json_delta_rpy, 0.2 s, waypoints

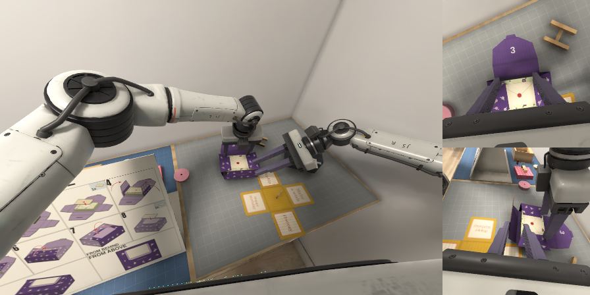R 433 -170 927, 6 79 -61, 100 -3 7, 34. L 531 -112 895, 26 -1 -96, -3 -100 0, 80. Base. Camera 148 -8 1365, 66 -7 -75, -11 -99 0

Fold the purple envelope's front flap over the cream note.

{"right": {"position": {"x": -11.8, "y": -26.2, "z": -1.0}, "rotation": {"roll": 0.0, "pitch": -0.2, "yaw": 0.0}}, "left": {"position": {"x": -1.3, "y": -0.4, "z": -2.3}, "rotation": {"roll": -0.3, "pitch": 0.3, "yaw": 0.0}}}
